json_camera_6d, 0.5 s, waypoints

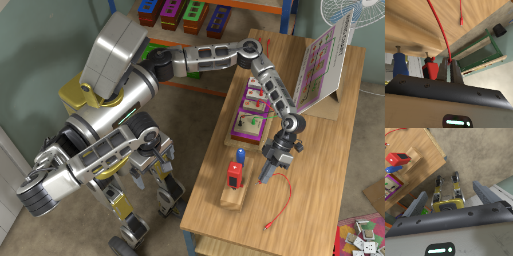R -102 116 1268, 8 56 82, -66 65 -38, 110. L 235 166 1500, -40 86 31, 29 44 -85, 9. Base. Camera 1505, -7 -56 -82
{"right": {"position": [-0.102, 0.116, 1.268], "rotation": [0.750, 0.511, -0.419, -0.657, 0.648, -0.384], "gripper": 0.110}, "left": {"position": [0.235, 0.166, 1.500], "rotation": [0.869, 0.255, 0.423, 0.286, 0.439, -0.852], "gripper": 0.009}, "base": [0.000, 0.000, 0.000]}

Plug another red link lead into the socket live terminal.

{"right": {"position": [-0.103, 0.116, 1.268], "rotation": [0.750, 0.511, -0.420, -0.657, 0.648, -0.385], "gripper": 0.110}, "left": {"position": [0.241, 0.065, 1.495], "rotation": [0.934, 0.325, -0.149, -0.200, 0.132, -0.971], "gripper": 0.000}, "base": [0.000, 0.000, -0.001]}
